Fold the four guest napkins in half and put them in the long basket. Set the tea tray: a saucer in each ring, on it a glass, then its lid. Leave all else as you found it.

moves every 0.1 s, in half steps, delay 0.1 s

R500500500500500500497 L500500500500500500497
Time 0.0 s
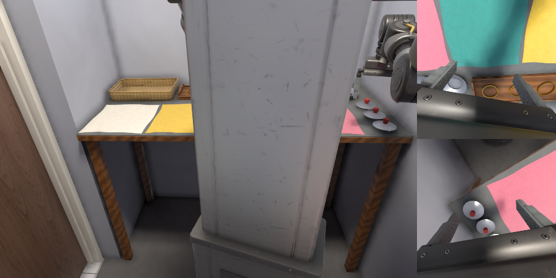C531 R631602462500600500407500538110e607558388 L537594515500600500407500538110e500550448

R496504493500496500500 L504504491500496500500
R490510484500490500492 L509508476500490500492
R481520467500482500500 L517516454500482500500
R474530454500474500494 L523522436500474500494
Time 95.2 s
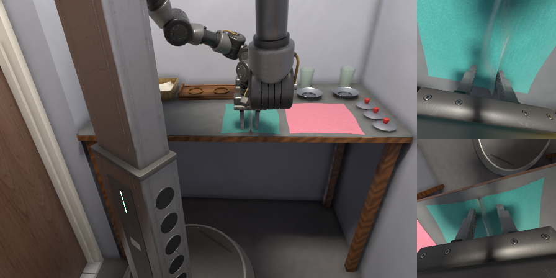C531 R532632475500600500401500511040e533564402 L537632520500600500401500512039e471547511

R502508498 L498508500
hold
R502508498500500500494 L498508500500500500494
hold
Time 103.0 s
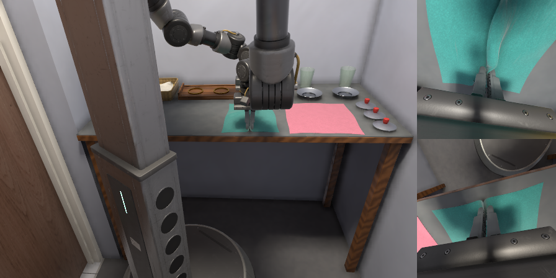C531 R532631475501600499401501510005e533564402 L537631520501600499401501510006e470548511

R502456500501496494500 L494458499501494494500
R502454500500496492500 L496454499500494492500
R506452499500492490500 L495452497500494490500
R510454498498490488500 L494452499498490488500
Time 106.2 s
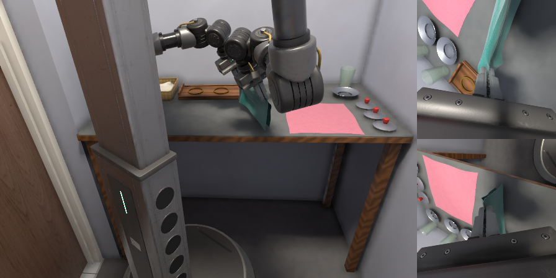C531 R544603473542590514415544470002e545563398 L529603515541590514415543470003e434562502

hold
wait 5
B500500504
B500500512
B500500523
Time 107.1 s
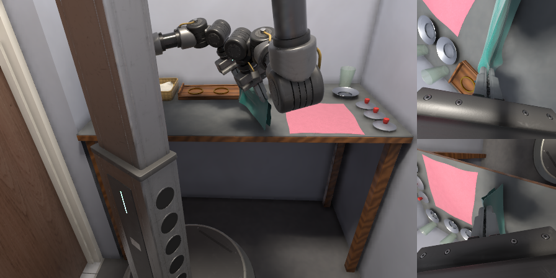C531 R544603473542590514415544470002e545563399 L529603516541590515415543470003e433562502

B500500534
L497500503 B500500543
B500500552
R498498500 B500500560
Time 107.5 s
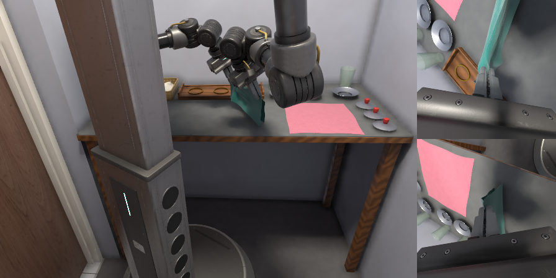C531 R538603481540590518419544462002e547563405 L519603522539590519419543461003e427562499

R498498500500498500500 B500500566
B500500572
B500500578
L498498500 B500500582
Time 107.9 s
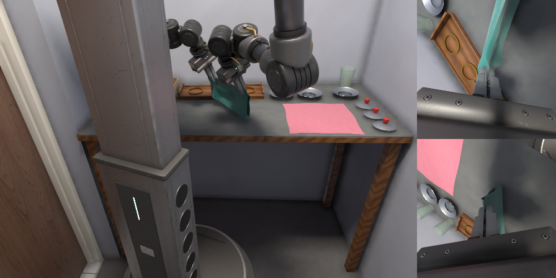C531 R526603494536590526428544446002e549563421 L499603530535590526428543446003e413562491

B500500585
R498500500 B500500586
L500500498500498500500 B500500586
B500500585
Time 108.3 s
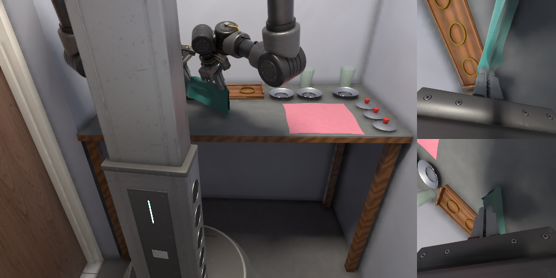C531 R507603506528590534443544430002e547563440 L472603535528590533443543430003e399562476

L500500500 B500500582
B500500579
B500500575
R502500500 B500500570
